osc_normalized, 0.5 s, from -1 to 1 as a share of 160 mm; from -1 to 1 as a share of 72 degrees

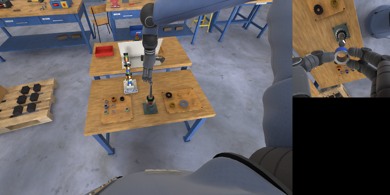R 716 -147 365, 0 0 -100, -91 40 0, 26, tips 0 -26 158, 15 24 160, -15 22 160. Base. Head -11 52. Camera 132 -20 929, 60 -11 -79, -18 -98 0

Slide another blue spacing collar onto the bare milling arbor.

[-0.029, -0.083, -0.198, 0.022, 0.006, 0.008, 0.85, 0.000, 0.000, 0.000, 0.000, 0.000, 0.000, 0.000, 0.000, 0.000, 0.000, -0.001, -0.001, 0.000, 0.000]
